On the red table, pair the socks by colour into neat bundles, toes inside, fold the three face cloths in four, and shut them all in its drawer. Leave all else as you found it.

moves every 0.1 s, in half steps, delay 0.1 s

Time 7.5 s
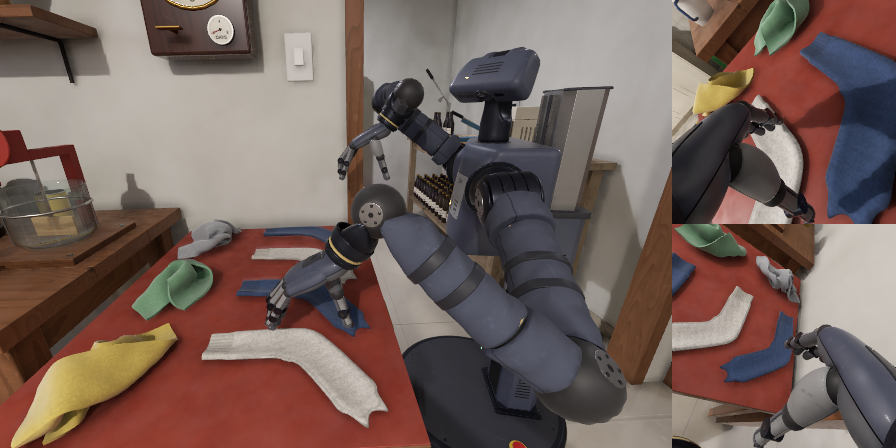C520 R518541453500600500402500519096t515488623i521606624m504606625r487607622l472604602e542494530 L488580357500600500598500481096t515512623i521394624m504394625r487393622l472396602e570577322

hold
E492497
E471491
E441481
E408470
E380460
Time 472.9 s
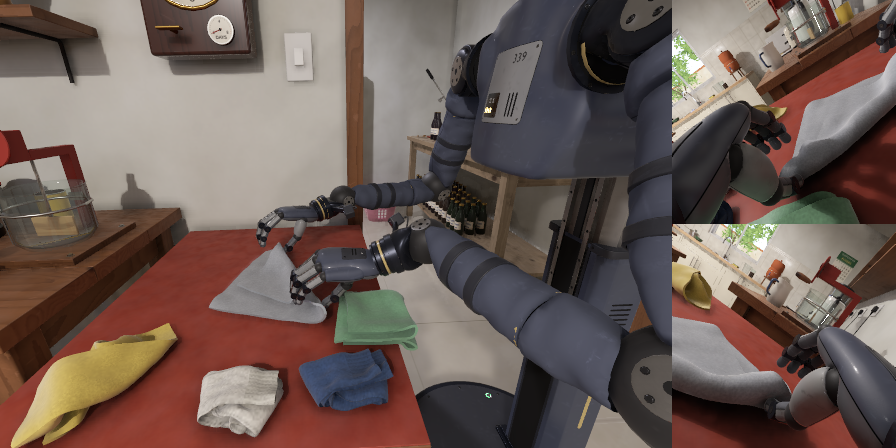C520 R460577425447579470425439473040t515519624i521574625m504575625r487575622l472576609e575556481 L489577370450586510587549507040t515480624i521426626m504426625r487425621l473423610e561547290

R504484536503506490500 L519476479496500494500
R502478540505508486500 L515472479495500490500
R500476536507508484500 L505470484495502488500e481482483
R496474530507510482500 L489468489495506484500
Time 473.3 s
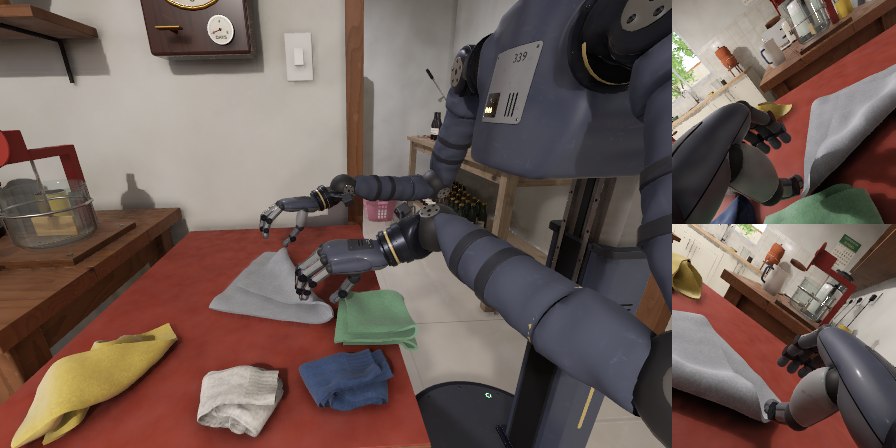C520 R461573433453585475419448475042t515518624i521575625m504575625r487576622l472577609e575555484 L492572366456589508590544505041t515481624i521426626m504425625r487424621l473423610e560544286

R491476525509512481500 L475470491495510482500
R491476521511514479500 L464472492495514480500
R491476519513514479500 L456474492493516478500
R491478515511514479500 L450478495493518478500
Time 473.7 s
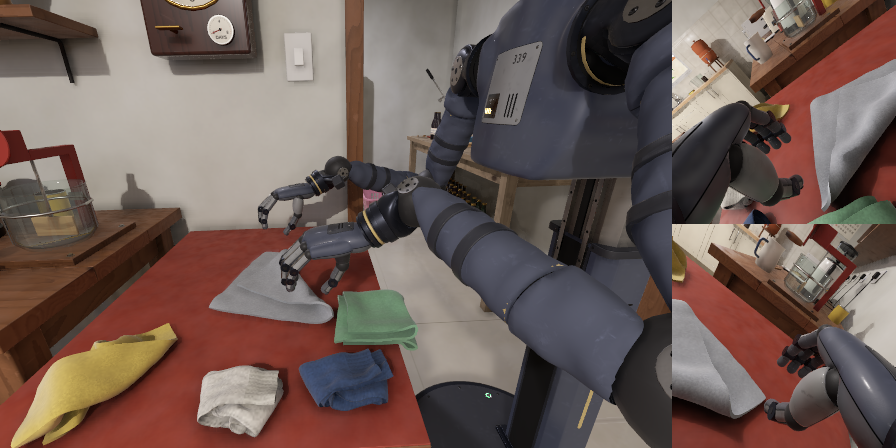C520 R459568438464592486410462480042t515518624i521575625m504575625r487576622l472577609e569555481 L485566364470595507595531494041t515481624i521425626m504425625r487424621l473423610e551538284

R489484513511514479500 L448484497495518480500
R489490511509512481500 L448490499495516484500
R490494509507510482500 L450496499495516486500e458468504
R491498511507510484500 L450500501495516486500e458468506
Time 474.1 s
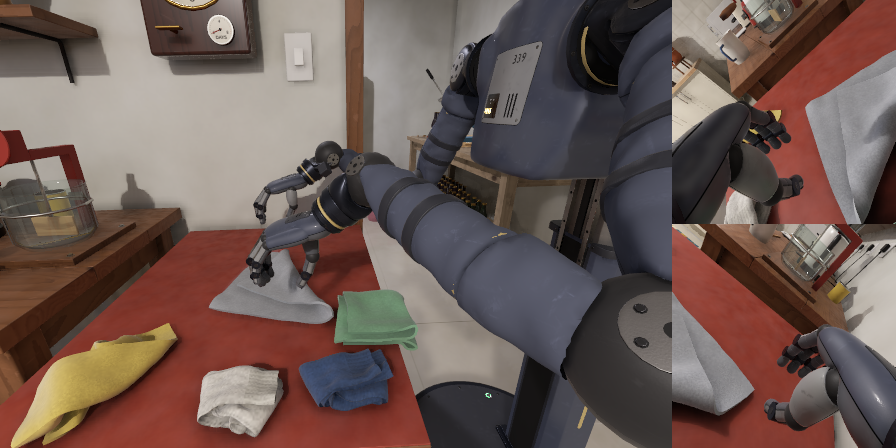C520 R458566441477597494404476486042t515518624i521575625m504575625r487576622l472577609e560554479 L475564364483598505597518481041t515481624i521425626m504425625r487424621l473423610e542531284

R490498509505512484500 L448500503495514488500
R490498507505510484500 L444500505495514488500
R488498507503510484500 L442502505495514490500
R490498505503508486500 L446502507496512492500
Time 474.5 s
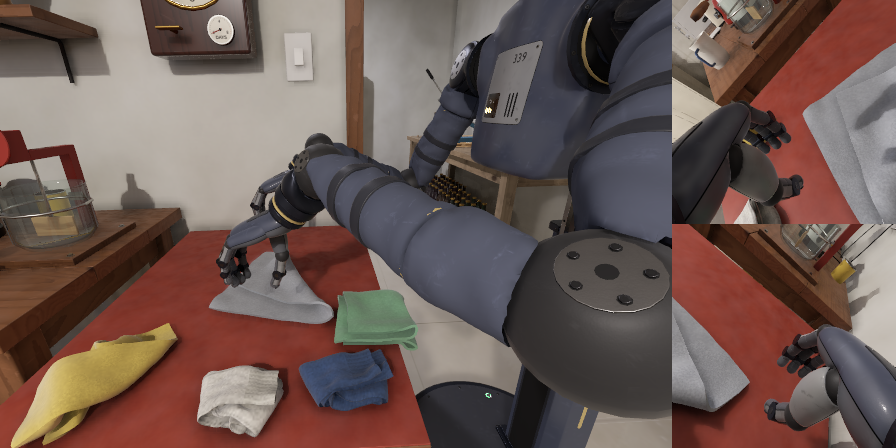C520 R456566443488599499401488493042t515518624i521575625m504575625r487576622l472577609e553552476 L463564365492600503595508470041t515481624i521425626m504425625r487424621l473423610e533526288

R492498502503508490500 L454504507496510492500
R494498502502506494500 L466502504498508496500
R496500500500504496500 L478500503
L490500501500502500500
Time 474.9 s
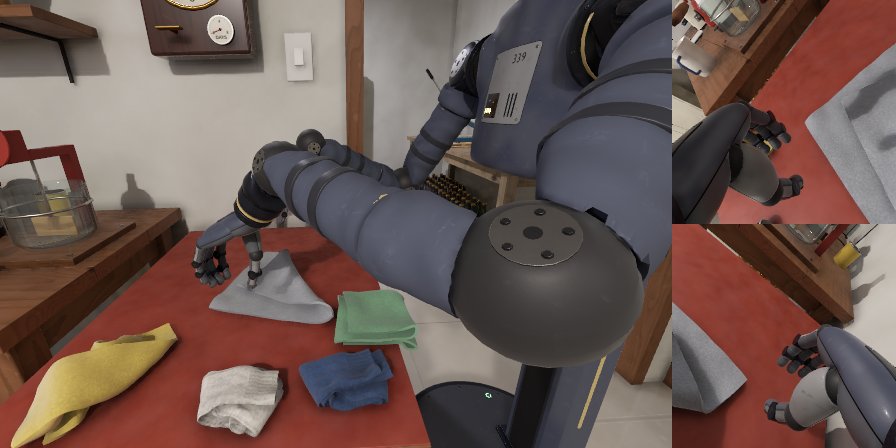C520 R455566444494600500400494498042t515518624i521575625m504575625r487576622l472577609e549551474 L456565366496600501593504465041t515481624i521425626m504425625r487424621l473423610e528524292

hold
hold
hold
R500500498 L498500504
R500500494 L493502510500502500500
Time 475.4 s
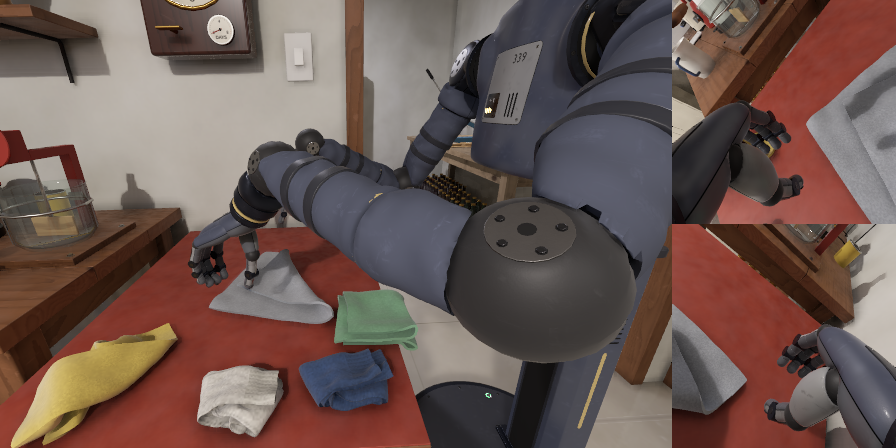C520 R455566443494600500400494498042t515518624i521575625m504575625r487576622l472577609e549551474 L455565366496600501593504464041t515481624i521425626m504425625r487424621l473423610e528524292

R497502488500500498500 L483502521
R497504482t500501500r500499500 L478504529500504498500r500501500
R495508478500500496500 L474510533498506498500
R495512476 L472514536498506498500
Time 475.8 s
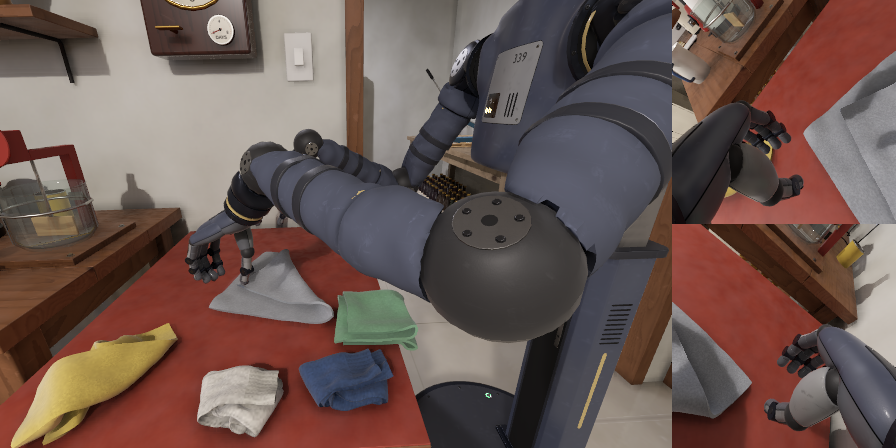C520 R454567440496600500400496498041t515519624i521575625m504575625r487575622l472577609e547552472 L451566372497600501592503461041t515481624i521425626m504425625r487425621l473423610e524524298

R495514476500502498500 L472516534500506498500
R497518478500502498500 L476518531500506498500m500501500l500501500
R497520480500500496500i500499500 L479520527
R497522482500500496500 L481522525500502500500
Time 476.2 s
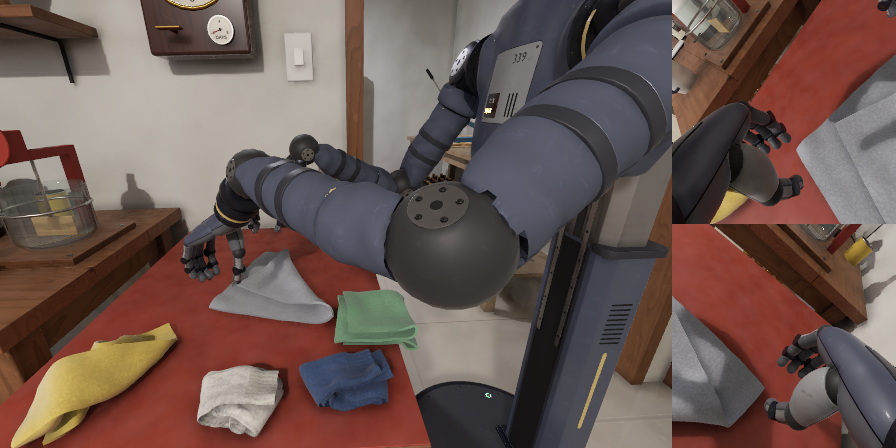C520 R453571435498600500400498498041t515519624i521575625m504575625r487575622l472577609e546552468 L445570379499600500591501458041t515481624i521425626m504425625r487425621l473423610e520524307

R497524486 L485524521500502498500
R497526488502500496500 L489526517498502498500
R497530490 L491532513498500498500
R497534490500500496500 L493538510e495504520
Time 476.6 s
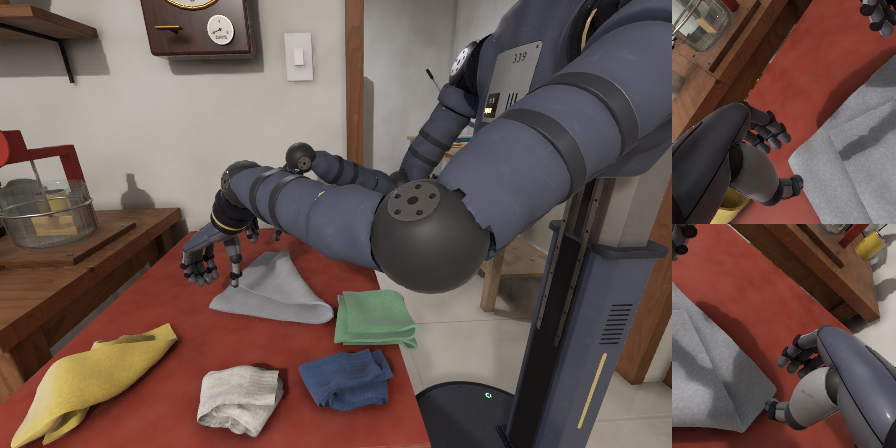C520 R452576433501600501400501499040t515519624i521574625m504575625r487575622l472577609e545552465 L443576383501600499590499457041t515481624i521425626m504426625r487425621l473423610e518525313

R500536492 L494538508498500498500
R500534494500500498500 L494534506498500496500
R500524498500500498500 L498526504
R500516500 L500516502
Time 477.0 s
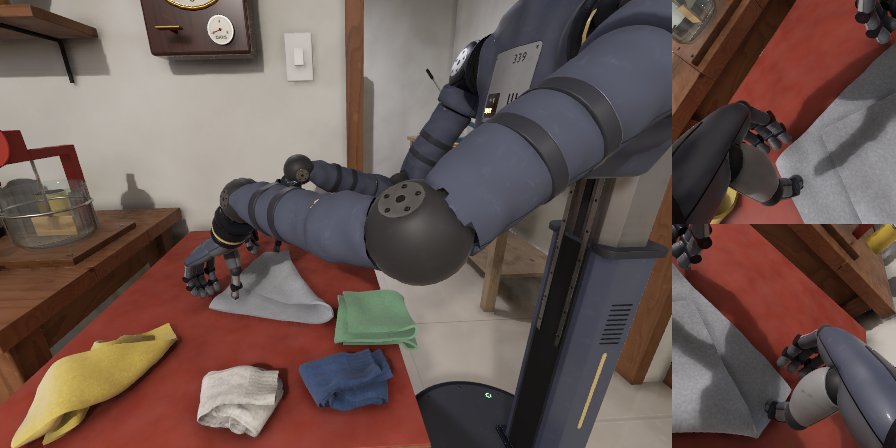C520 R452583431504600500400504499040t515519624i521574625m504575625r487575622l472577609e546553464 L442583384503600498590496457041t515481624i521425626m504426625r487425621l473423610e518526317

hold
R500502498 L500502500
hold
R500500500
hold
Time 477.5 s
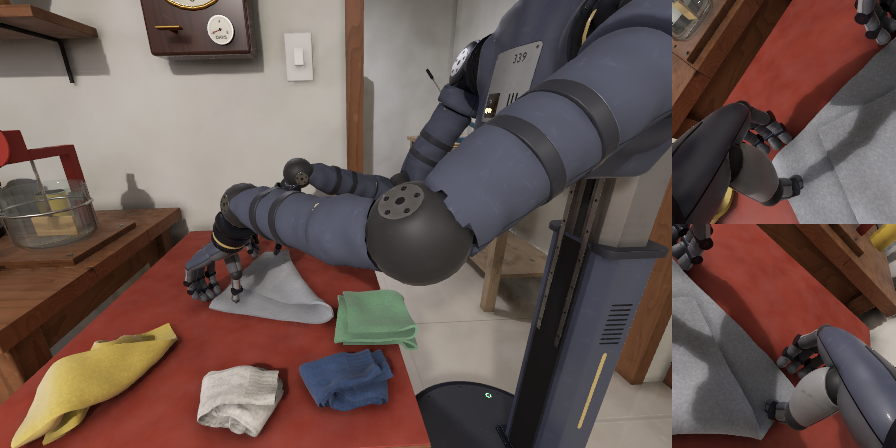C520 R452584431503600500400503499040t515519624i521574625m504575625r487575622l472577609e546553464 L442584384503600498590497457041t515481624i521425626m504426625r487425621l473423610e518526317

L502502500
R500504500 L502504500
hold
R502504500 L500504500
L500504500
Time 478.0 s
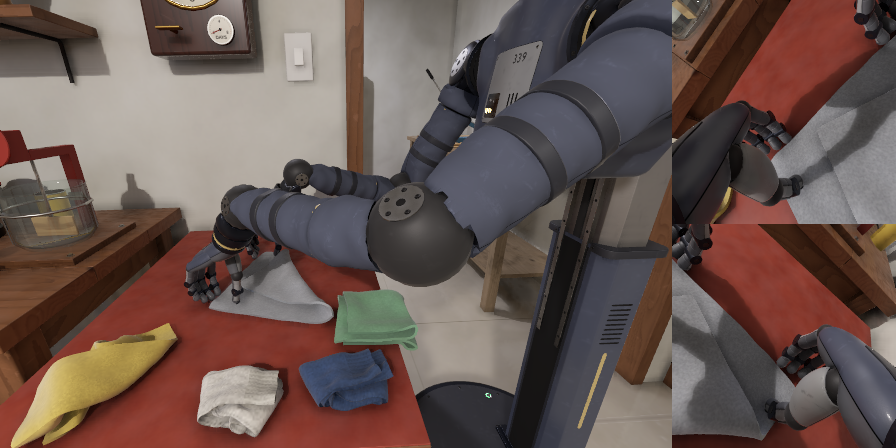C520 R452585431504600500400504499040t515519624i521574625m504575625r487575622l472577609e546554464 L442585384503600498590497457041t515481624i521426626m504426625r487425621l473423610e518527317

R500502500 L500504500
R500504500 L500504500
hold
R500504500 L500504500t501499500
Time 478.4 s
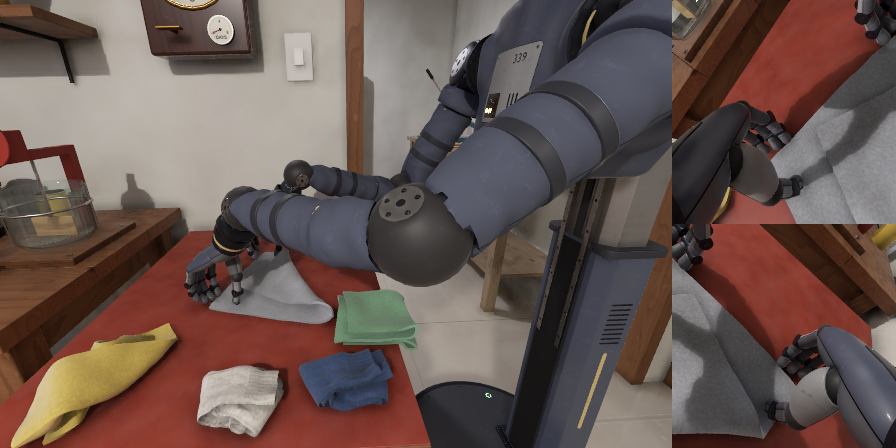C520 R452586431503600500400503499040t515519624i521574625m504575625r487575622l472577609e547554464 L442585384503600498590497457041t514481624i521426625m504426625r487425621l473423610e518527317

L502506500
R500504500
L500506498
hold
R500504500
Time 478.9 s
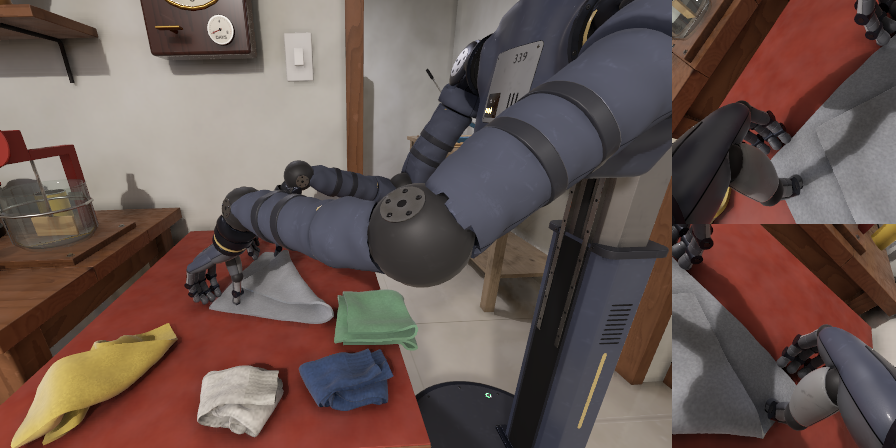C520 R452586431503600500400503499040t515520624i521574625m504575625r487575622l472577609e547554464 L442586384503600498590497457040t515481624i521426625m504426625r487425621l473423610e518527317

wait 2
Rt501503500i500499500r500495500l500495500 Lt501496500i500502500m500501500r500506500l500506500
R502506500t501511498i500495499m500497499 L502506498t501489498i500505499m500503499
R504506500t502519496i500490499m500495499l500495500 L504506498t502482496i500509498m500505498
R504506502t502521495i500490498m500494499r500498500 L506506498t502479495i500511498m500506499r500503500l500503500
R504504502t501515496i500491498m500495499r500497500l500497500 L504506498t501484496i500509498m500505499r500503500
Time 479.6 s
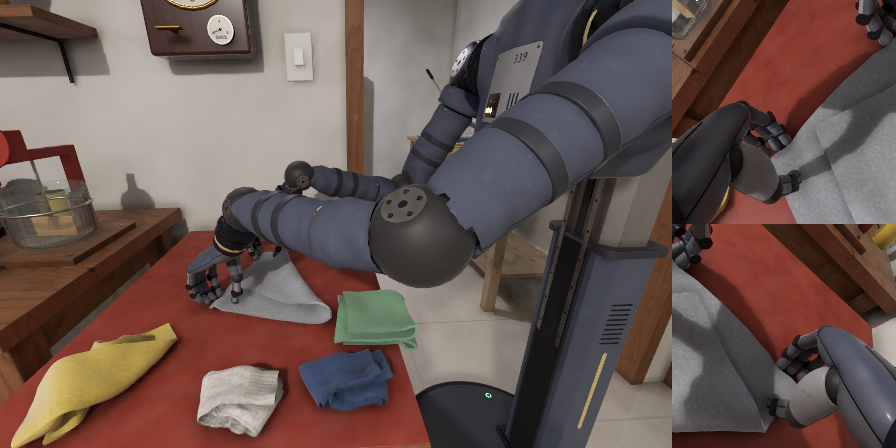C520 R453586431503600500400503499023t516532622i521568624m504571624r487570622l472572609e547554464 L442586384503600498590497457023t516469622i521432624m504430624r487431621l473429610e519528317

R504504502t501510498i499493499m500495500r500495500l500496500 L504504496i500507499m500505500r500504500l500503500
R506504500m500495500r500495500l500495500 L504504496t500494499i500505500m500505500r500504500l500504500
R506504500t500505499i500495500m500495500r500495500l500495500 L504504496i499505500m500505500r500504500l500505500
R506504500t500505499i500494499m500495500r500496500l500495500 L506506496t500494499i499506499m500504500r500504500
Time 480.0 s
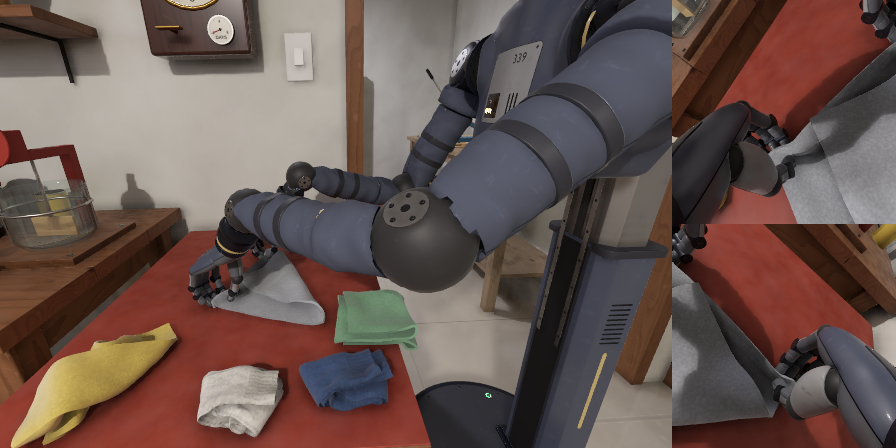C520 R454586431503600500400503499005t517543620i520561623m504565624r487565622l472567609e548554464 L443586384503600499590497457006t517458620i521438624m504435624r487435621l473433610e519528316

R506506502r500496500l500496500 L506506496m500504499r500504500l500504500
R506506502t500506498i500493498m500496499r500497500l500497500 L506508496t500493497i500507498m500504499r500504500l500503500
R506506502t500506498r500497500l500497500 L506508494i500508498m500504499l500503500
R506506502t500507497i500492498m500496499 L506508494t500493497r500502500
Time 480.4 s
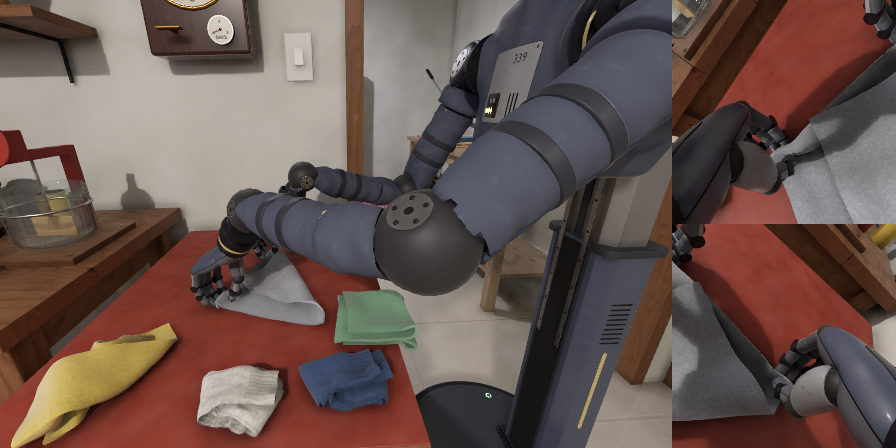C520 R455586431503600500400503499003t517544620i521560624m504562624r487561622l472562609e549555465 L444586383502600499590497457004t517457620i521439624m504438624r487440622l472438610e520528315

R506506502r500498500 L506508494t500492497i500508498
R506508502t500507497i499492498 L506508494i500508498m500504499r500501500l500501500
R506508502t500508497i499492498m501497499l501499500 L506508494
R506508502i499491498m501496499r500499500 L506510494t500491497i499509498r500501500l500501500
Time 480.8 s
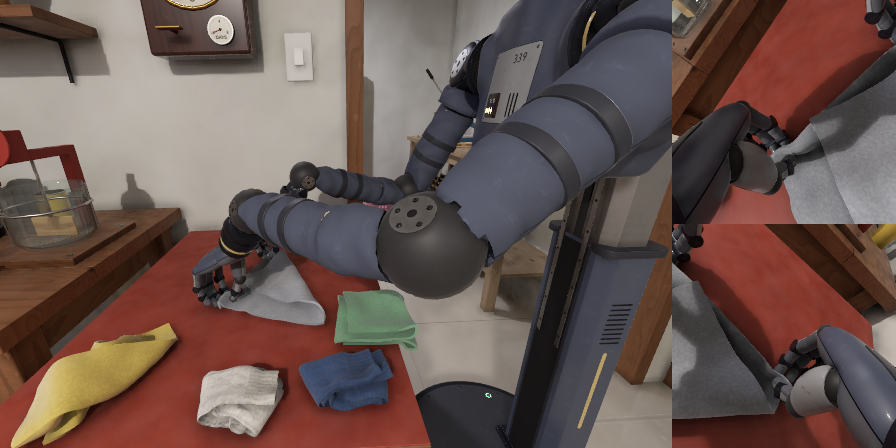C520 R456586431503600500400503499002t517544620i521560624m504561624r487558622l472561609e550555465 L445586383502600499590498457003t517457621i521439624m504439624r487442622l472439610e520529314

R506508502t500509497l500499500 Lr500501500l500501500
R506508502m500496499r500499500l500499500 L504510494i499510497m500504499l500501500
Rt500510496i499490497m500496499r500498500l500498500 Lt500490496m500505499r500502500l500502500
hold
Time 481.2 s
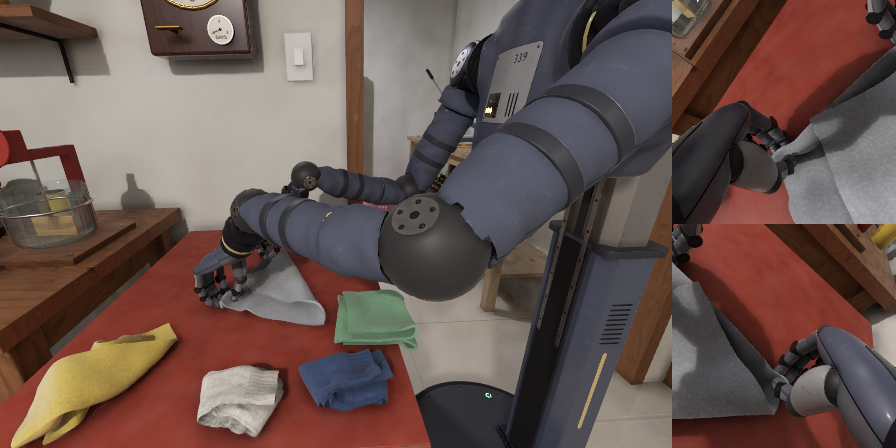C520 R456586431503600500400503499002t517544621i521560625m504560624r487557622l472559609e550555465 L446586383502600499590498457003t517457621i521439625m504440624r487442622l472441610e520529314

Rt500510496m500495498 L502510494
Ri500490497 Li500511497
R502506504 Lt500489496
Rt500511496
R502508502r500499500l500499500 Lm501505499r500501500l500501500
R502508502i499489497
Rm500496499 Lt500488495i499511496m501506498
Rt500511495 Li499512496r500501500l500501500
Rt500512495m500495499r500499500l500499500
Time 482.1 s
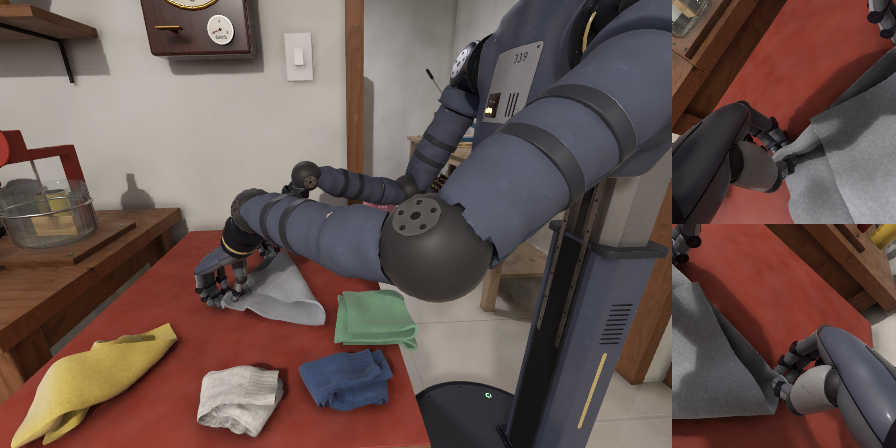C520 R456586431503600500400503499000t517544622i521559625m504558625r487554622l472556609e550555465 L446586383502600499590498457002t517457622i521440625m504441625r487445622l472444610e520529314

Ri499488496
R502506502 L502506494
R502498502r500499500 L500500496
R500486500 L500486496
R496468498500500502500t500513495m501496498l500499500 L500468498500498502500
R494450494500498506500 L500450496502496504500
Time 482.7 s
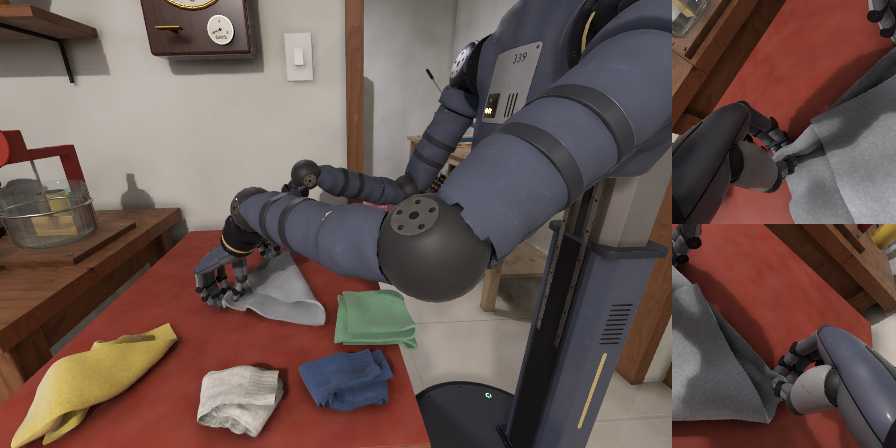C520 R456584431503600500400503499000t517544622i521559625m504556624r487553622l472556609e549555465 L446584383503600499590497457002t517458622i521440625m504441625r487445622l472444610e520528313

R494438492500496506500i499487496 L500438496502496506500
R494434492500494508500r500499500 L502434494502494508500
R492434492501494512500l500499500 L504434492505494510500
R492434492499492514500t501514494m500496498 L505436488505492512500
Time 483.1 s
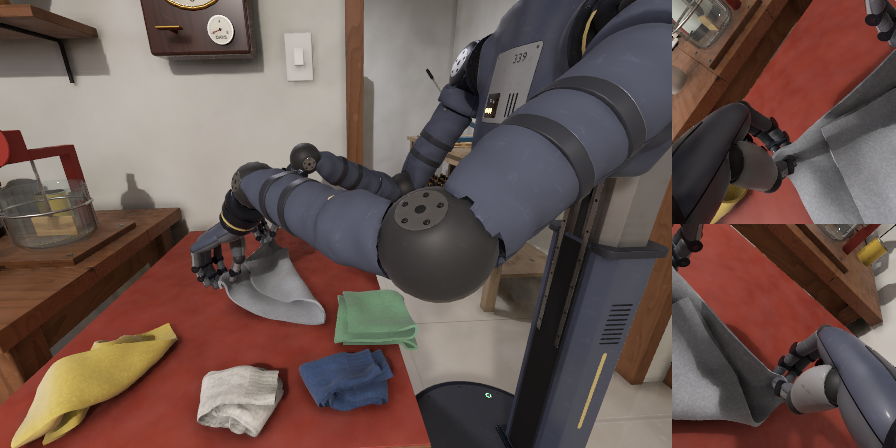C520 R455571429497600500400497496000t517544622i521559626m504556624r487553622l472555609e546553465 L446571382498600501592502461002t517458622i521440625m504441625r487445622l472444610e520525308

R491436490499490514500 L505434486505490514500
R491436490499490514500 L505436486505490514500e504486472
R491436490499492514500i500486495 L503438488505492514500
R492436492499492514500 L503438488505494514500
